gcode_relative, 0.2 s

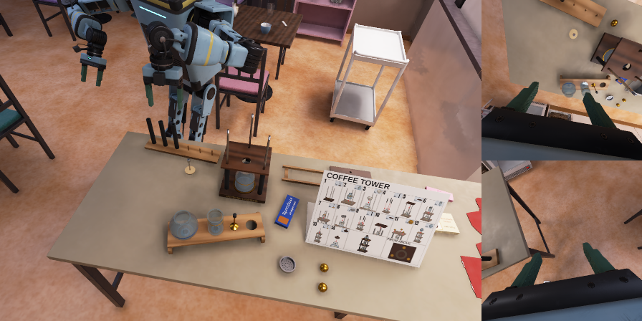R 396 -199 216, 55 15 -82, 26 -96 0, 80. L 452 444 431, 19 11 -98, -53 85 -1, 87. Base. Camera 906 1077 993, -55 -38 -74, -61 79 5

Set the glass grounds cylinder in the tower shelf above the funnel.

M100 (base) 3.6 22.2 1.2
